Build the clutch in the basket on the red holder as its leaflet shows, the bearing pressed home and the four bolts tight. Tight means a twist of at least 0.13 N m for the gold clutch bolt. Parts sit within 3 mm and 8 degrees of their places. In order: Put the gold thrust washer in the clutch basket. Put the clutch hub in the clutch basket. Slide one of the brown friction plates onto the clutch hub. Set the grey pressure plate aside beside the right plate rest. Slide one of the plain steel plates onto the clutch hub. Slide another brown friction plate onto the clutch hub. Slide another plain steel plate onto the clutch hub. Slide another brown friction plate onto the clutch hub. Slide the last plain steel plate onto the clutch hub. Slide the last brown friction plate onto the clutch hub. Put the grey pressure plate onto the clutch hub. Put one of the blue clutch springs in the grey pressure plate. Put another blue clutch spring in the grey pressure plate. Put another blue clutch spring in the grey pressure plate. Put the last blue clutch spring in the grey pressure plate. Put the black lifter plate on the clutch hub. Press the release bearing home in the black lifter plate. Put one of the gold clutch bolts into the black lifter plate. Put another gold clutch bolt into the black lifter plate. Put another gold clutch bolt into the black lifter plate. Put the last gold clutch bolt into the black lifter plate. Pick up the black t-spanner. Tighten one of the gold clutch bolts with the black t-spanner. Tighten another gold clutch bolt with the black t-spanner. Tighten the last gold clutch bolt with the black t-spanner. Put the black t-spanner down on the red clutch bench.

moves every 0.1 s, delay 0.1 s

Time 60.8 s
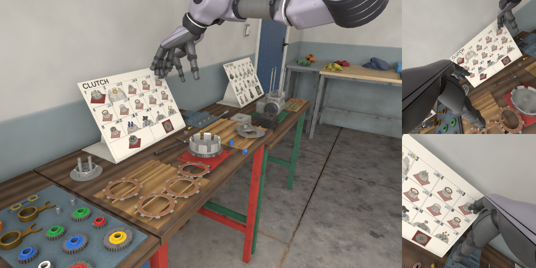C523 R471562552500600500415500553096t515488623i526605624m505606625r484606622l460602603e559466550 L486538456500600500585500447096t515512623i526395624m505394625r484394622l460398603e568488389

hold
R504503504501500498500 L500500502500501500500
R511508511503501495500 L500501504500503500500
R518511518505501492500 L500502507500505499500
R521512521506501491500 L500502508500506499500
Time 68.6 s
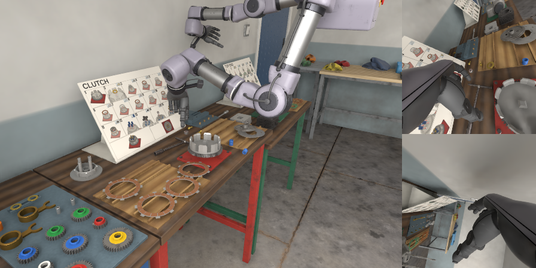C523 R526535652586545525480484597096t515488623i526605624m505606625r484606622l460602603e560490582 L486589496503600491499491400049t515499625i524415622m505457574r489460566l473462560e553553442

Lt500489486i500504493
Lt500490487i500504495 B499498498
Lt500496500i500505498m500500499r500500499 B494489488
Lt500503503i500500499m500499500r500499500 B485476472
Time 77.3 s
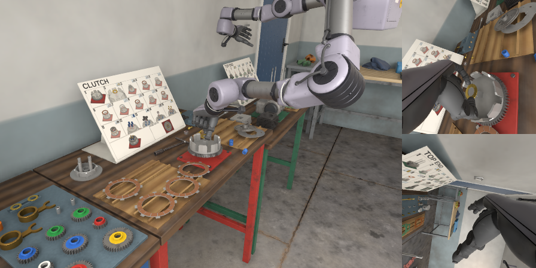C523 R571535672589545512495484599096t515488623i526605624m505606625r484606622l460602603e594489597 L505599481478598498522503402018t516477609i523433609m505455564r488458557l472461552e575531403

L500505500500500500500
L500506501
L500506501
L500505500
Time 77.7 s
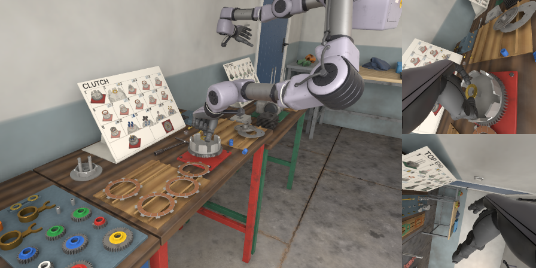C523 R571535672589545512495484599096t515488623i526605624m505606625r484606622l460602603e594489597 L505601481479598498521503402018t516477609i523433609m505455565r488458558l472461552e575532404

L500505499
L500505500
L500506500
L500506500
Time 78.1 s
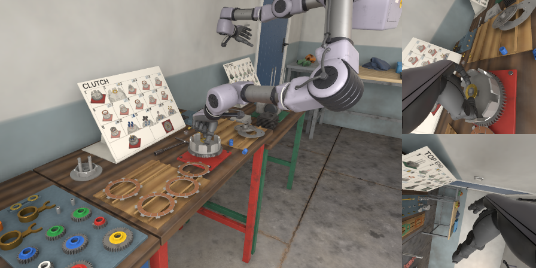C523 R571535672589545512495484599096t515488623i526605624m505606625r484606622l460602603e594489597 L505603481479598498521503402018t516477609i523433609m505455565r488458558l472461552e576533406

L500505500
L500503500
hold
hold
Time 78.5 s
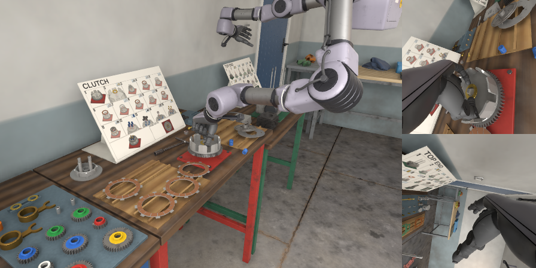C523 R571535672589545512495484599096t515488623i526605624m505606625r484606622l460602603e594489597 L505605481479598498521503402018t516477609i523433609m505455565r488458558l472461552e577535407

Lt500497499i500503499
Lt500499500i500501500
Lt500501500i500499500
hold
Lt500502500i500499500
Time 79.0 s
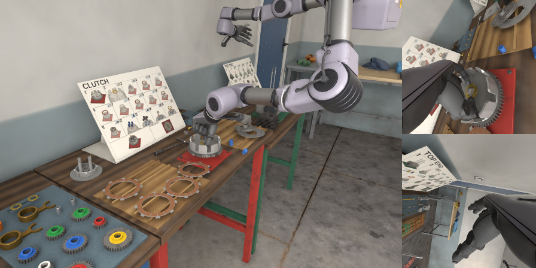C523 R571535672589545512495484599096t515488623i526605624m505606625r484606622l460602603e594489597 L505605481479598498521503402018t516476609i523432610m505455565r488458558l472461552e577535407

Lt500503500i500498500
Lt500505501i500497500
Lt500507501i500497500
Lt500507500
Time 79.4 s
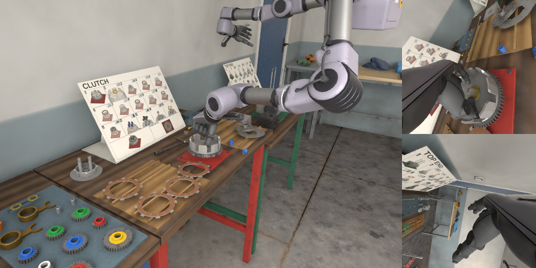C523 R571535672589545512495484599096t515488623i526605624m505606625r484606622l460602603e594489597 L505605481479598498521503402020t516477609i523430610m505455565r488458558l472461552e577535407

Lt500507500
Lt499508500
Li500498500
Lt499509501
Li500497500
Lt498510501
L501500497i500496501
L501494497t498510500
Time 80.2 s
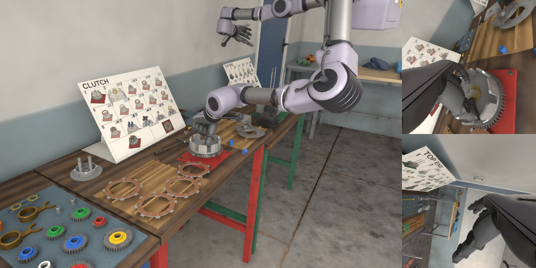C523 R571535672589545512495483598096t515488623i526605624m505606625r484606622l460602603e594489597 L505605481479598499522503402022t517479609i523430609m505455565r488458558l472461552e577535407

L500487497t498510500
L499483498t499505500i500499500
L500484500t500495500i500501500m500501504r500501503l500501503
L501491501t501492500m500500506r500501505l500501505
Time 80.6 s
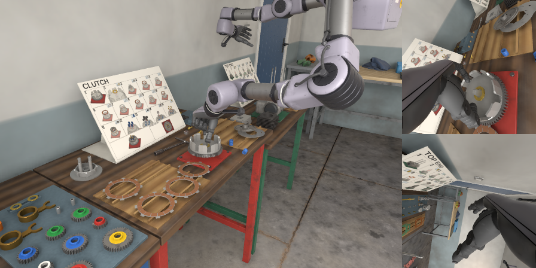C523 R571535672589545512495484599096t515488623i526605624m505606625r484606622l460602603e594490597 L505600480479598498522503402033t515488609i523426610m505455565r488458558l472461552e575531404

L500497500t501493499m500500506r500501506
Lt500496499m500500505r500501505l500501504
L500500500
hold
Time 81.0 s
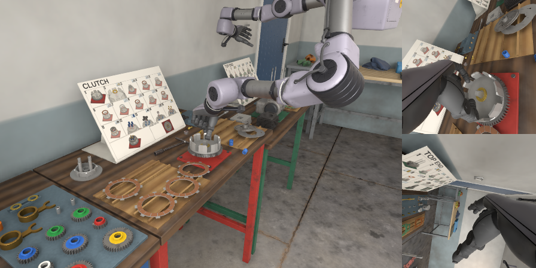C523 R571535672589545512495484599096t515488623i526605624m505606625r484606622l460602603e594489597 L505598481479598498521503402024t516480608i523427610m505456573r489460565l473462558e574530402

Lt500502503i500497505m500500505r500500501l500500501
Lt500510512i501487513m500497522
Lt500522515i502475514m500476542
Lt500526510i502476508m500452543
Lt500521503i502483501m500443527
